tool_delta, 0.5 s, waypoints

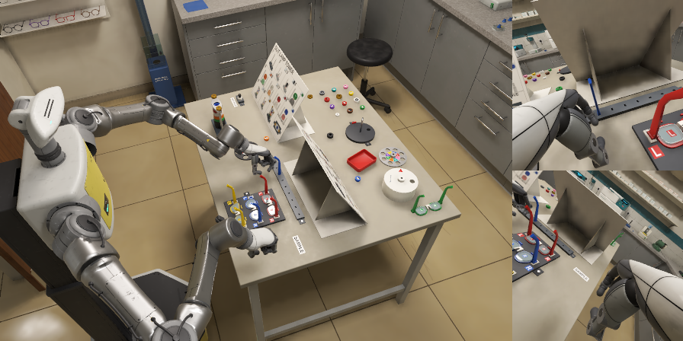R -53 1148 677, 0 100 0, 91 0 42, 12, tips 16 31 122, 18 71 123, 7 46 80, -11 43 71. L -45 1262 1128, 14 93 -35, -93 -1 -38, 12, tips 16 -31 122, 18 -71 123, 7 -47 80, -11 -43 72. Base. Camera 1298, -5 74 67, 100 7 0

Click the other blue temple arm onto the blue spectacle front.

R500500500500500500501t500501500i500500500m500500500r500500500 L484437499500499501500t500500499i500500500m500500500r500500499 B500500500
